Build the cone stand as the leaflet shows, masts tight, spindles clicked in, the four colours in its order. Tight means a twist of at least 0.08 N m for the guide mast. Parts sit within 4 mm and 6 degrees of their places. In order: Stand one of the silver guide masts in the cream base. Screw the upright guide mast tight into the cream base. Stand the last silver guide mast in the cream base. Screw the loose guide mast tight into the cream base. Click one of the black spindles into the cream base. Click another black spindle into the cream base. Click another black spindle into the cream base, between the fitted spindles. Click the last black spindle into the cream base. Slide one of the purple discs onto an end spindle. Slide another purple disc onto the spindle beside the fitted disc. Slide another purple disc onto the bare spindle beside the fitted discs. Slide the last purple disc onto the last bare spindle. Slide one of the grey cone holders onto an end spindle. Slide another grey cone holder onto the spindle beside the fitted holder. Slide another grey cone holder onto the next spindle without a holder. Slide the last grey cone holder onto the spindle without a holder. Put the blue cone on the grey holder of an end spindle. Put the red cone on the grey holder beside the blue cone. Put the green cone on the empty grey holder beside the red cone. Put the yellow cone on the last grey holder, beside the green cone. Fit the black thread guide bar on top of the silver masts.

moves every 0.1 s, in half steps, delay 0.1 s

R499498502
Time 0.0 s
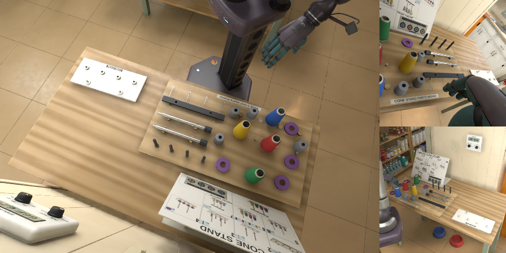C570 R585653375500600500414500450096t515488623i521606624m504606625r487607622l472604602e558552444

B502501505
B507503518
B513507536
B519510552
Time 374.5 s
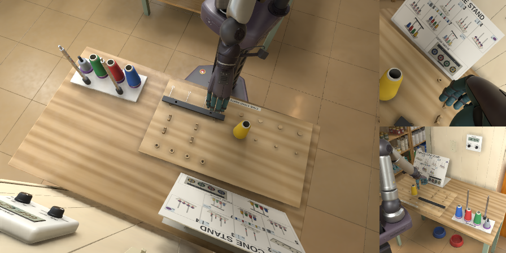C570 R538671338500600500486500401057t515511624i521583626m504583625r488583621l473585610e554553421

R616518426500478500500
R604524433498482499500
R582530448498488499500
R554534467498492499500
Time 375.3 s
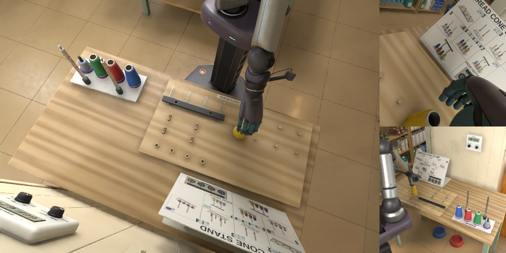C570 R558679324500600500498500400057t515511624i521583626m504583625r488583621l473585610e559558407

hold
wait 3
R498498504
R497500505
hold
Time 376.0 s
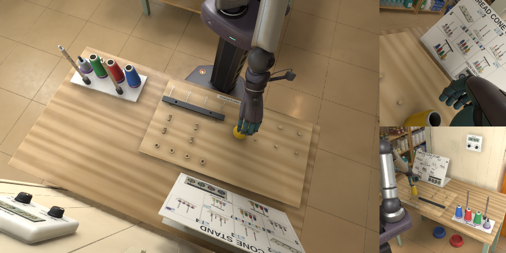C570 R558679324500600500498500400057t515511624i521583626m504583625r488583621l473585610e559558407

hold
R499498502
hold
hold
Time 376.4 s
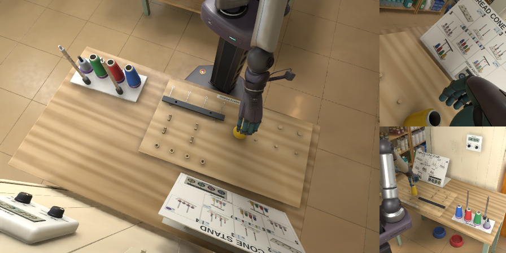C570 R558679324500600500498500400057t515511624i521583626m504583625r488583621l473585610e558558407

R501506503500498500500
R499516502
R499530502e432510466
R499540502e411518458
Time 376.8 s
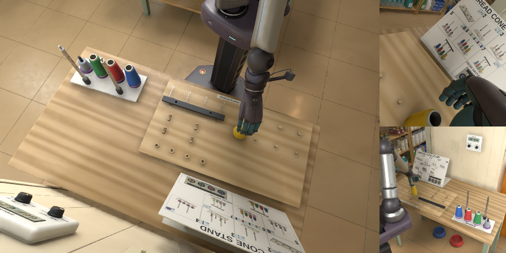C570 R558680324500600500499500400057t515511624i521583626m504583625r488583621l473585610e554559405

R499548502e408526451
R499548502t500505500i500496500m500495500r500495500l500497500e421530453
R501540503e442528460
R502530501t500505500i500495500m500495500r500495500l500497500e460522470
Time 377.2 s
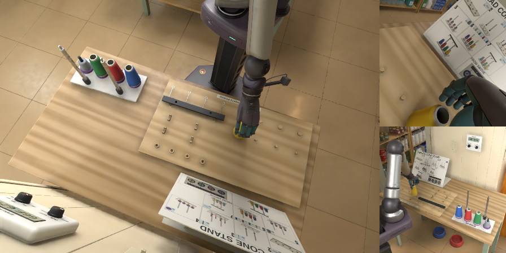C570 R558688324500600500499500400053t515513624i521581626m504580625r488581621l473583610e541563398

Rt500504500i500495500m500495500r500495500l500497500
R501508503t500504500i500494500m500495500r500495500l500497500
Rt500504500i500494500m500495500r500495500l500497500
Rt500504500i500493500m500495500r500496500l500497500
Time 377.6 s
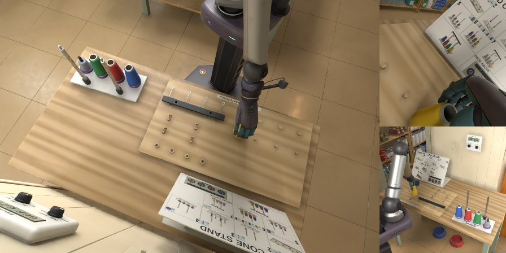C570 R558691323500600500499500400042t515518624i521574626m504574625r488574621l473580610e538565395

Rt500501500i500497499m499500500r500494500l500493500
Rt501507499i500496499m500499500l500492500
Rt501513497i500494498m500498499
Rt501515497i500492498m500497499
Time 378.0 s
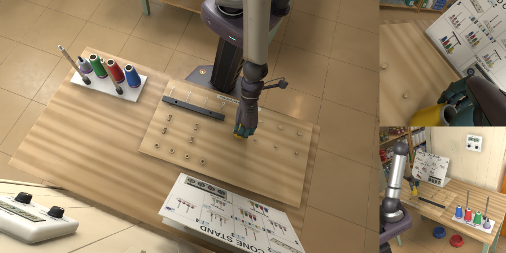C570 R558691324500600500499500400040t515519624i521573626m504573625r488568621l473572610e538565395

Ri499490498m500495498r499499500l500498500
Ri499489498l500498500
R499492502r500499500
R498478504m500495499
R498468504
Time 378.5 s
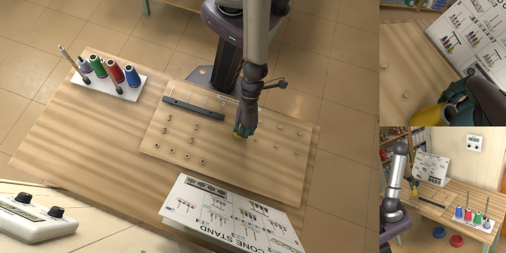C570 R558691324500600500499500400038t515520624i521573625m504573625r487567621l473569610e539564396

R497462505
R497464505
R495466504500502500500
R495468504
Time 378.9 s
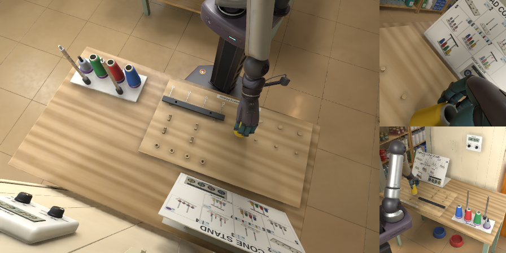C570 R558686324500600500499500400038t515520624i521573625m503573625r488567621l473569610e544561401

R496472507502502501500
R496474507502502501500e592492528
R491460509500502500500e611494538
R471438516497506501500e604488560
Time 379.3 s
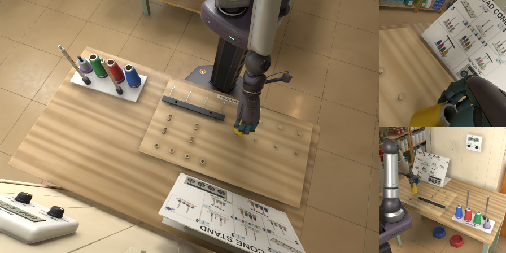C570 R557682325500600501498501400038t515520624i521573625m503572625r488567621l473569610e557559406

R446416530497510501500
R415414545498514499500
R391426560500518500500
R376444568500520500500
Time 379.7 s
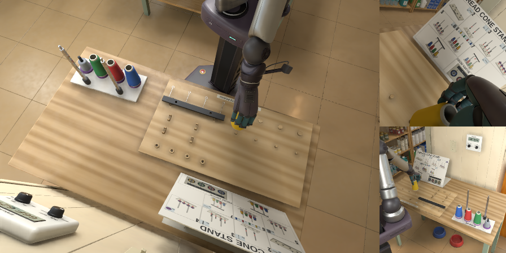C570 R549670329500600500493500400038t515520624i521573625m503572625r488567621l473569610e564555418

R369460573500522500500
R365472576500522500500
R365480576500524500500
R364486577502524501500e466490530
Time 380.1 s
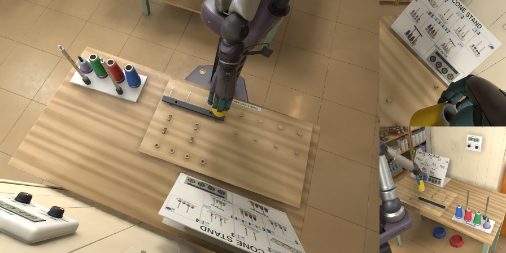C570 R528663340500600499481499402038t515520624i521573625m503572625r488567621l473569610e556551427

R364488577502526501500e474494520
R365490576502526501500e476496512
R364490577500526500500e478498504
R362490576500526500500
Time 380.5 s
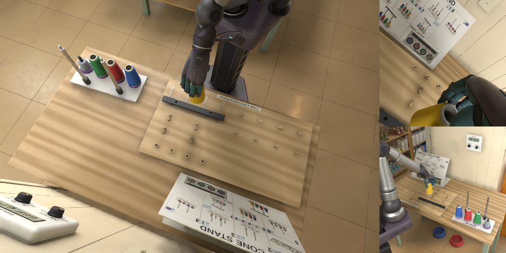C570 R507661351500600500468500405038t515520624i521573625m503572625r488567621l473569610e552550430

R362488576499528502500
R362488576499528502500
R364488577499530502500
R363490575500528500500e474512446
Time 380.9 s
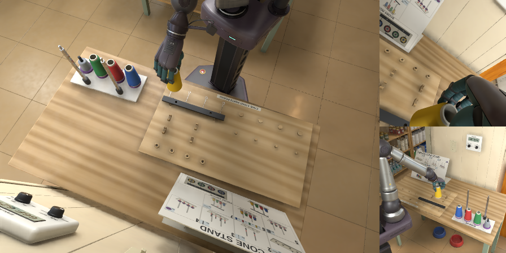C570 R485660363500600500454500411038t515520624i521573625m503572625r488567621l473569610e549551427

R363490575502528501500e469518434
R361488571502528501500e460522427
R362488569500528500500e450526428
R360488568500528500500e438532429
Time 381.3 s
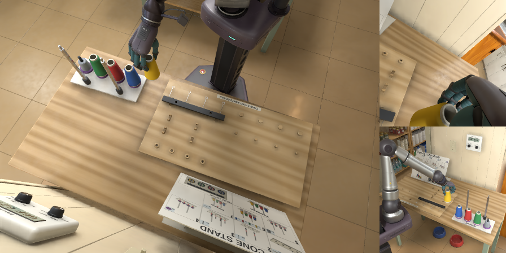C570 R463658374500600500441500419038t515520624i521573625m503572625r488567621l473569610e543554416

R358490567499528502500e428538430
R358488563499528502500t500514498m501495499
R357488560499526502500
R356488555500524500500
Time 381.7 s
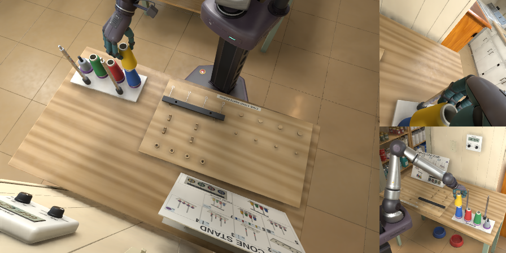C570 R440656384500600500429500429038t514520624i521573625m504572625r488567621l473569610e531560405

R355488552500524500500e400558454
R353490547500522500500e394564460
R352494544499522502500e392570470
R353502542499520502500e388574481
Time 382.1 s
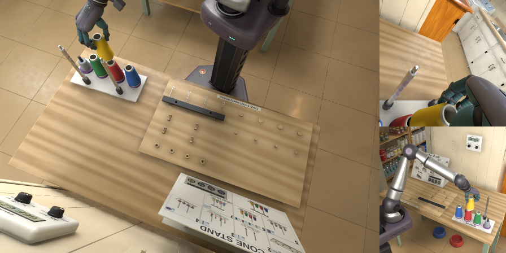C570 R417655391500600500421500439038t514520625i521572625m504572625r488567621l473569610e514570399

R357514540499518502500
R373532535499516502500
R396550529499514502500
R432556518499510502500
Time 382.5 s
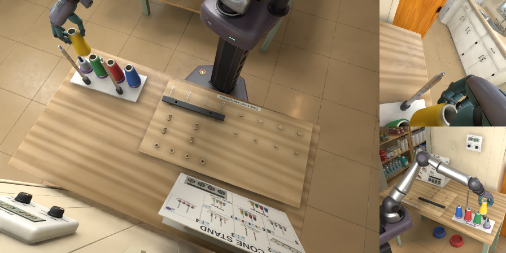C570 R395658397500600500415500447038t514520625i521572625m504572625r488567621l473569610e497582398

R463550510
R486534504501504503500
hold
hold
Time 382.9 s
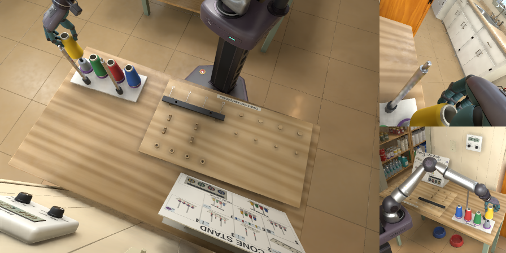C570 R388665399500600500413500450038t514520625i521572625m504572625r488567621l473569610e492586398

R502500501
Rt502515497i499491499
hold
hold
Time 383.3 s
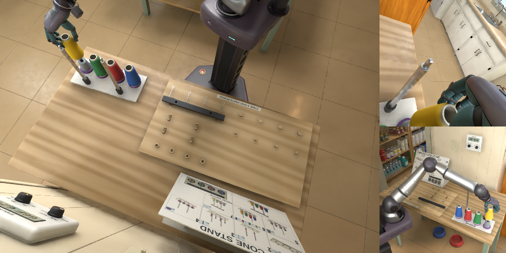C570 R388666399499600500413500451038t514520624i521573626m504572625r488567621l473569610e492586398

hold
R504496500
hold
hold
hold
